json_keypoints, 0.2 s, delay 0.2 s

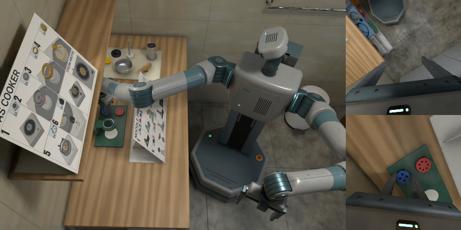R 381 -755 33, 0 0 -100, 25 97 0, 48. L 645 160 347, 0 0 -100, 0 100 0, 128. Base. Camera 1101 -14 1505, -50 -22 -84, -45 89 4
{"right": {"points": [380.3, -755.7, 153.1, 372.2, -788.4, 33.0, 389.1, -722.2, 33.3]}, "left": {"points": [645.6, 160.4, 467.2, 645.4, 234.4, 347.3, 645.5, 86.4, 347.2]}, "base": [0.0, 0.0, 0.000]}

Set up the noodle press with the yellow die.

{"right": {"points": [380.1, -755.9, 151.7, 370.0, -796.0, 31.5, 390.7, -714.7, 31.9]}, "left": {"points": [645.8, 160.7, 467.0, 645.7, 234.5, 346.9, 645.8, 86.5, 347.1]}, "base": [0.0, 0.1, 0.000]}
